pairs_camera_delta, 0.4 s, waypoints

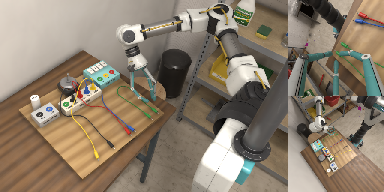R 31 10 1213, 35 88 32, -64 -2 77, 26, tips 0 -19 199, 17 9 199, -17 10 200. Camera 1807, 13 -66 -74

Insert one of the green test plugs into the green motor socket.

position x=+7 y=+25 z=+24 rotation rx=-3.1 ry=+2.5 rz=-2.8 thumb thumb_x=+0 thumb_y=+0 thumb_z=+0 index index_x=+0 index_y=+0 index_z=+0 middle middle_x=+0 middle_y=+0 middle_z=+0
